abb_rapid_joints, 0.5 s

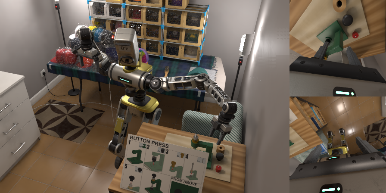R joints 163 16 -122 74 -24 108 -131, 328 -92 455, 0 0 -100, 0 -100 0, 110. L joints 44 114 -55 62 124 -88 100, 217 689 174, 23 -16 -96, 55 83 0, 60. Torso joints 387. Base. Camera 1332 927 1221, -69 -43 -58, -53 85 0
T_ROB_R: MoveAbsJ [163.0,15.9,-121.9,74.1,-24.0,108.4,-131.5], vmax, fine, tool0;
T_ROB_R: g_MoveTo 110.0;
T_ROB_L: MoveAbsJ [44.4,113.9,-55.1,62.1,124.4,-88.3,100.2], vmax, fine, tool0;
T_ROB_L: g_MoveTo 60.2;
Set_torso [386.8];
Set_base [0.0,0.0,0.0];

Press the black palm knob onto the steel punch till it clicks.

T_ROB_L: MoveAbsJ [53.6,107.2,-74.0,46.6,133.4,-83.1,89.6], vmax, fine, tool0;
Set_base [-0.1,0.0,0.0];
